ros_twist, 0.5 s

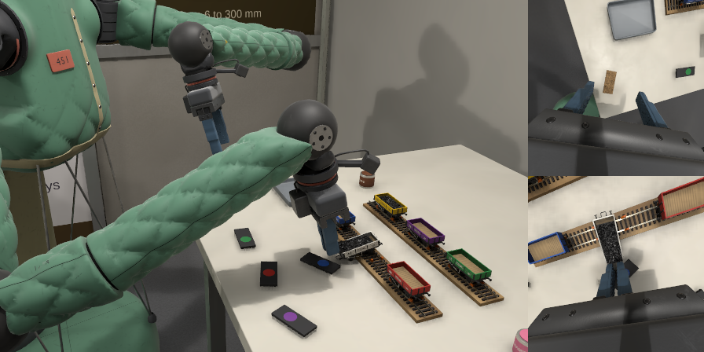R 805 -308 33, 21 12 -97, 49 -87 0, 6. L 538 -80 102, 29 -6 -95, 15 -98 11, 75. Camera 871 -1019 471, -22 88 -41, 97 25 1

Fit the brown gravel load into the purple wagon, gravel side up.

right_twist: {linear: {x: 0.008, y: 0.004, z: 0.002}, angular: {x: 0.00, y: 0.00, z: 0.00}}
right_gripper: {position: 0.008}
left_twist: {linear: {x: 0.000, y: 0.000, z: 0.000}, angular: {x: 0.00, y: 0.00, z: 0.00}}
left_gripper: {position: 0.075}
